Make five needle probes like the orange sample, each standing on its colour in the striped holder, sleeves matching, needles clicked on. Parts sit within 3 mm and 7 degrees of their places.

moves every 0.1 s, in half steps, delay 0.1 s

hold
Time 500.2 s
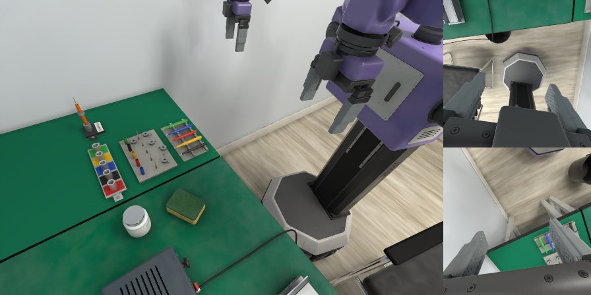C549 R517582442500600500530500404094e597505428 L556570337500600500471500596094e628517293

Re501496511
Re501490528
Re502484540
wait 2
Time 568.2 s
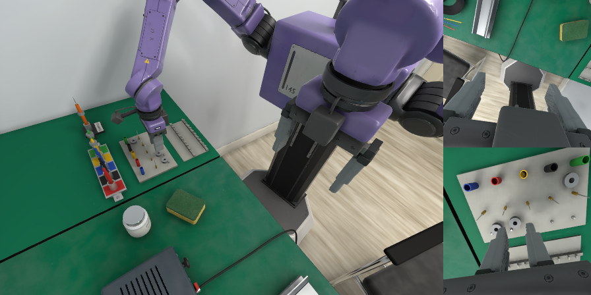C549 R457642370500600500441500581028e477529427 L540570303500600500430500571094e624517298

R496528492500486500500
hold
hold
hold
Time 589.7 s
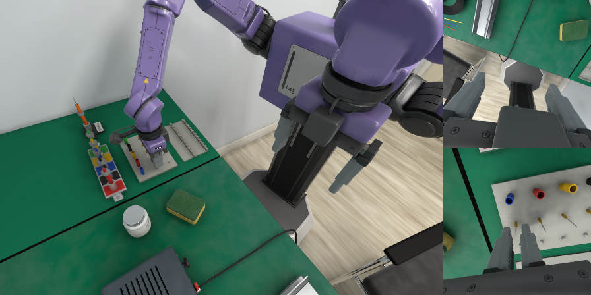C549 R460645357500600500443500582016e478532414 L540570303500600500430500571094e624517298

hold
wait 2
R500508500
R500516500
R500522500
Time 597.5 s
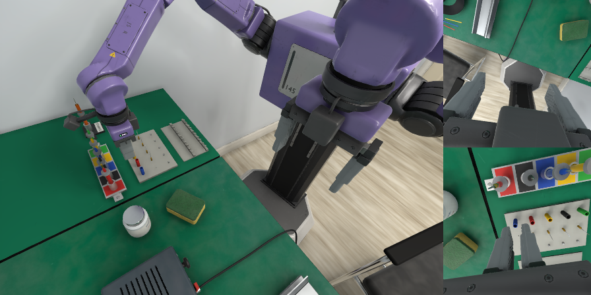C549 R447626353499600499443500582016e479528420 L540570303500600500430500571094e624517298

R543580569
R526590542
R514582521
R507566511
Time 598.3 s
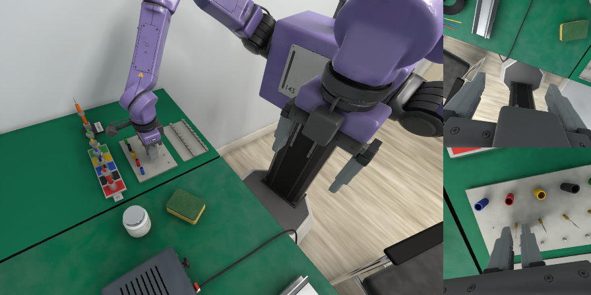C549 R454645365500600500443500582016e476532421 L540570303500600500430500571094e624517298

hold
R500506500
R500514500
R500522500
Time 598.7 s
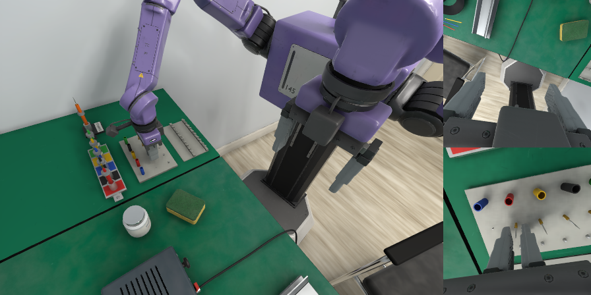C549 R454646365500600500443500582016e476532421 L540570303500600500430500571094e624517298

R500522500
R500516500
hold
hold
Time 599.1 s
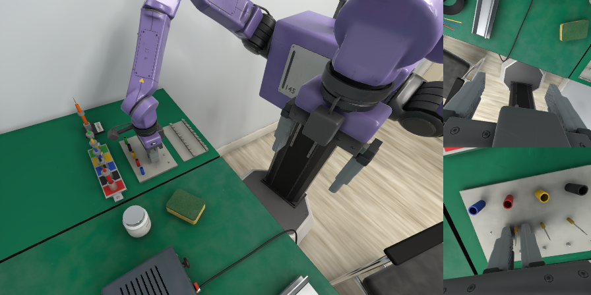C549 R454649365500600500443500582016e475534420 L540570303500600500430500571094e624517298

R500500500500500500484
hold
hold
hold
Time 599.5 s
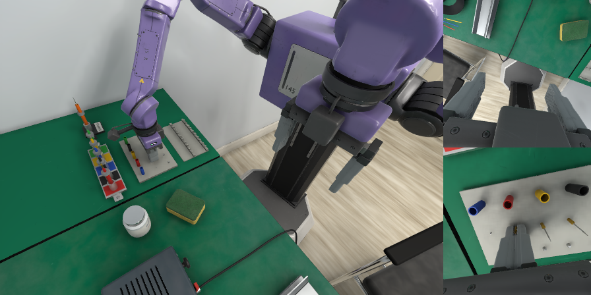C549 R454649365500600500443500582004e475534420 L540570303500600500430500571094e624517298

R500498500
R500488500
R500472500
R500450500
R500430500
R495406496
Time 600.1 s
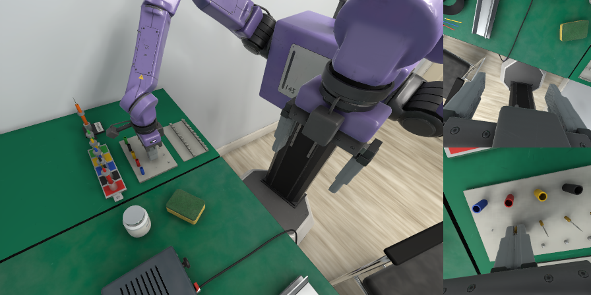C549 R454646365500600500443500582004e476532421 L540570303500600500430500571094e624517298

R485392489
R461392472e520470509
R438404457
R417422444
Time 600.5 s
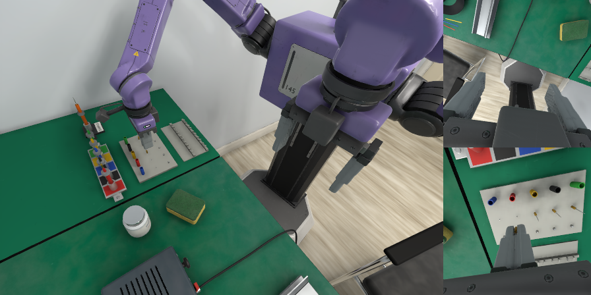C549 R452629363500600500443500582004e479526426 L540570303500600500430500571094e624517298

R406440434
R400462432
R404482433
R424498448
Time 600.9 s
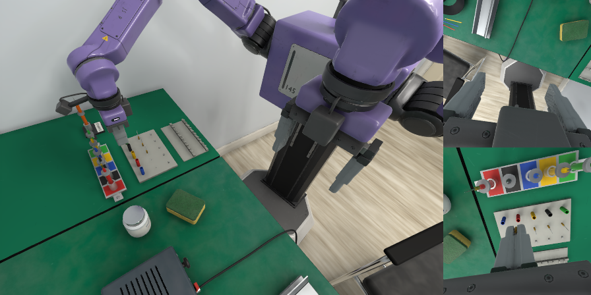C549 R436618352501600500443500582004e478532415 L540570303500600500430500571094e624517298

R445508463
R471508480
R486506491
hold
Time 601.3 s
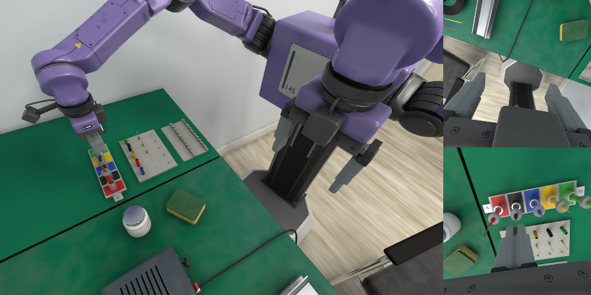C549 R427618346500600500443500582004e476538409 L540570303500600500430500571094e624517298

hold
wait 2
R500504500
R500506500
R502510501
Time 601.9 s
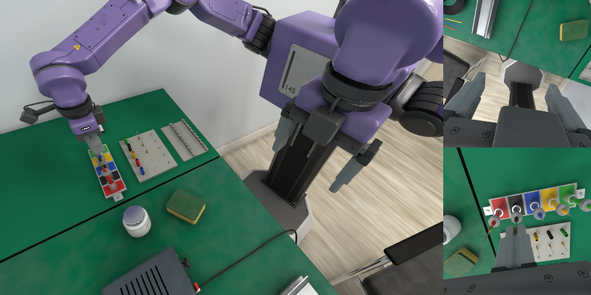C549 R427619346500600500443500582004e476538409 L540570303500600500430500571094e624517298

R502512501
R502514501
R500514500
R500514500
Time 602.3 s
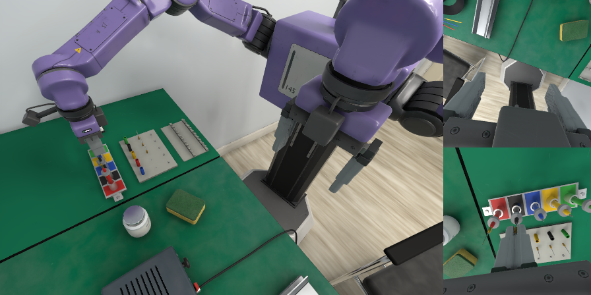C549 R427620346500600500443500582004e476539409 L540570303500600500430500571094e624517298

R500514500
R500512500
R500512500
R500512500
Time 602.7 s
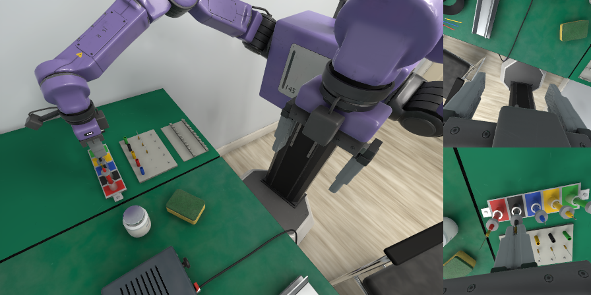C549 R427623346500600500443500582004e475540408 L540570303500600500430500571094e624517298

R500516500
R499518502
R499522502
R499526502
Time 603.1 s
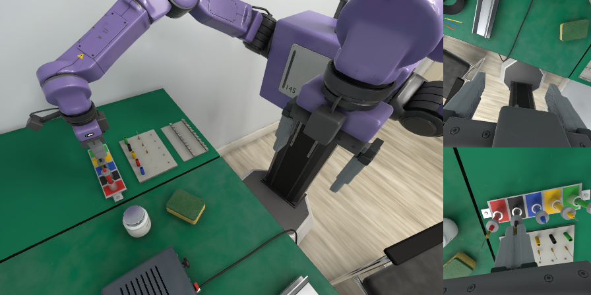C549 R427623346499600499443500582004e475541408 L540570303500600500430500571094e624517297

R498502499
R497502501
hold
hold
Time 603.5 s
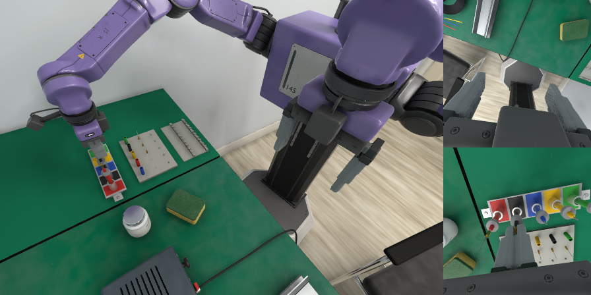C549 R426623345500600500443500582004e475541408 L540570303500600500430500571094e624517298

hold
hold
R501494503
R501488503
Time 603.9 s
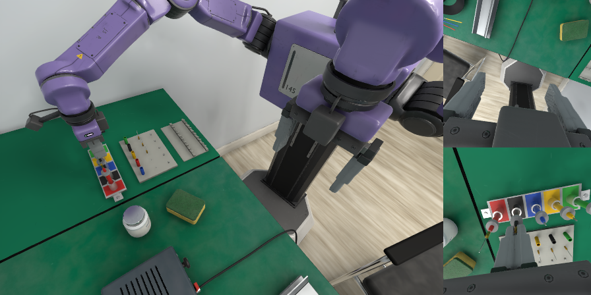C549 R427623346500600500443500582004e475541408 L540570303500600500430500571094e624517298

R501486503
hold
hold
hold
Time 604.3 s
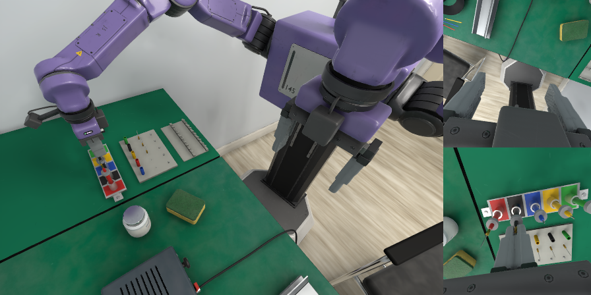C549 R427622346500600500443500582004e475540409 L540570303500600500430500571094e624517298

hold
R500508500
R500514500500500500512
R500514500
hold
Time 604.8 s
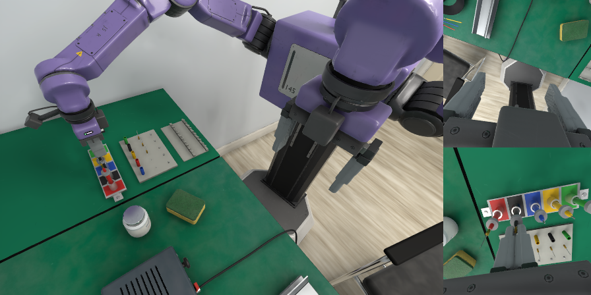C549 R427623346500600500443500582016e475541409 L540570303500600500430500571094e624517298

hold
R502502501
R512500508
R527498519
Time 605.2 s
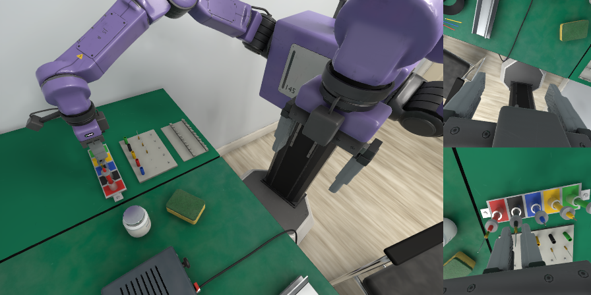C549 R427624346500600500443500582016e475540409 L540570303500600500430500571094e624517298

R552498542
R571502565
R581512587e511440588
R582526602e513448590
